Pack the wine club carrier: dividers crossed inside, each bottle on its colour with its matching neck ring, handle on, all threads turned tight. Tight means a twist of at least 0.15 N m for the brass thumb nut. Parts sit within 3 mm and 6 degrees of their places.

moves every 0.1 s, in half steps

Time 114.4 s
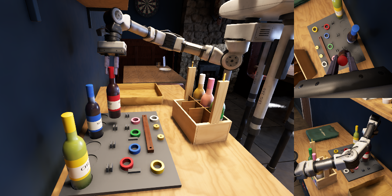C524 R469543399498593463400500504026e534514478

R593490499500462500500e513506544
R594492494500462500500e514506540
R592494491499464498500e511506530
R591492487499462498500e507506521
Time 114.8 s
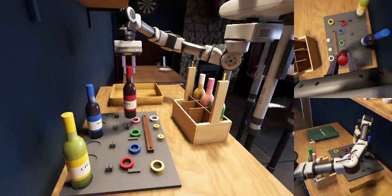C524 R488542398508593464403500478026e537515486

R588488486499462498500e505504513
R584482485500462500500e502500506
R579472485498462501500e499496498
R577466483498462501500e500490494
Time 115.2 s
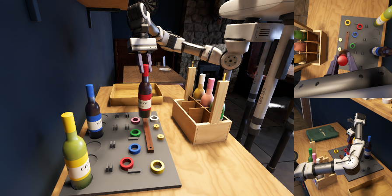C524 R505539395518593467413500452026e537516488

R574458482500464500500e497488486
R572454483500464500500e495486479
R570452482500462500500e496480478
R570452482500462500500e495482474
